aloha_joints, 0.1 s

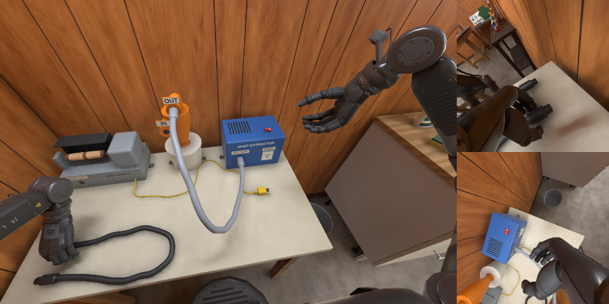R joints 59 64 -26 108 93 -99 143, 449 -287 1192, 37 81 -45, 3 -50 -87, 46, tips 15 16 124, 21 77 125, 4 78 125, -13 78 122, -28 80 109. L joints 46 63 -66 84 -106 103 21, 330 478 839, 12 16 -98, 99 -4 12, 38, tips 15 -20 124, 21 -73 126, 4 -73 125, -12 -74 122, -28 -76 110. Torso joints 370. Base. Head -9 46. Camera 72 -13 1463, 68 -11 -72, -16 -99 0
[0.801, 1.101, -1.160, 1.468, -1.849, 1.794, 0.372, 0.39, 0.015, -0.020, 0.124, 0.021, -0.073, 0.126, 0.004, -0.073, 0.125, -0.012, -0.074, 0.122, -0.028, -0.076, 0.110, 1.024, 1.121, -0.461, 1.891, 1.619, -1.727, 2.502, 0.48, 0.015, 0.016, 0.124, 0.021, 0.077, 0.125, 0.004, 0.078, 0.125, -0.013, 0.078, 0.122, -0.028, 0.080, 0.109, 0.370, 0.000, 0.000, 0.000, -0.159, 0.800]

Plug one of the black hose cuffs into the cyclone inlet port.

[0.800, 1.101, -1.160, 1.468, -1.849, 1.793, 0.373, 0.31, 0.015, -0.024, 0.125, 0.021, -0.069, 0.125, 0.004, -0.069, 0.126, -0.012, -0.070, 0.122, -0.028, -0.073, 0.109, 1.024, 1.121, -0.461, 1.891, 1.619, -1.727, 2.502, 0.48, 0.015, 0.015, 0.124, 0.021, 0.077, 0.125, 0.004, 0.077, 0.125, -0.012, 0.079, 0.122, -0.028, 0.080, 0.109, 0.370, 0.000, 0.000, 0.000, -0.160, 0.800]
